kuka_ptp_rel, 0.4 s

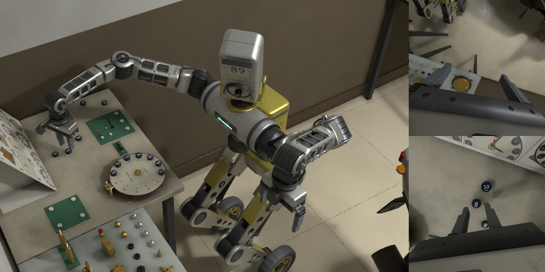R joints 110 46 -115 59 -73 88 -12, 546 -390 42, 0 0 -100, 38 -93 0, 35. L joints 0 143 4 67 140 -111 -11, 325 466 334, 0 0 -100, 0 100 0, 110. Torso joints 233. Base. Camera 1021 1009 1469, -45 -55 -70, -78 62 1

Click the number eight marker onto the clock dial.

R: PTP_REL {A1 -0.21, A2 0.18, A3 -0.02, A4 0.38, A5 -0.09, A6 -0.33, A7 0.19}
